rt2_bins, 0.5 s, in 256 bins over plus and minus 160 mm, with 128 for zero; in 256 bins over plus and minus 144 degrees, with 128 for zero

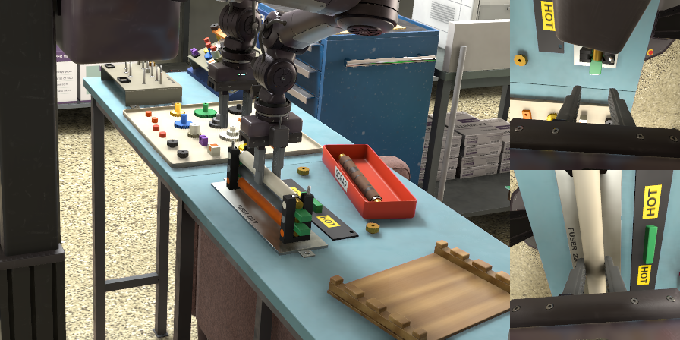R 355 -3 81, 0 1 -100, 100 0 0, 25. L 356 168 137, 0 0 -100, -100 0 0, 38. Base. Camera -332 -1357 706, 41 83 -37, 91 -41 6

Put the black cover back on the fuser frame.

0 128 128 128 128 128 128 165 128 128 128 128 128 128 168 128 128 128
